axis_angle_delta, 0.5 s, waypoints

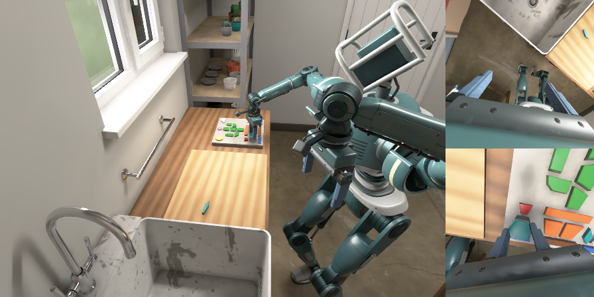R 229 -562 75, 0 0 -100, 1 -100 0, 43. L 381 239 451, 0 0 -100, 0 -100 0, 110. Base. Camera 713 625 887, -20 -79 -58, -96 27 -3

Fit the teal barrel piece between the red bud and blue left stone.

right position: -0.5 -0.3 -0.7; rotation: -0.30 0.38 -0.87 0.4; gripper: 3.3
left position: 0.0 0.0 0.0
base: 0.0 0.0 0.0
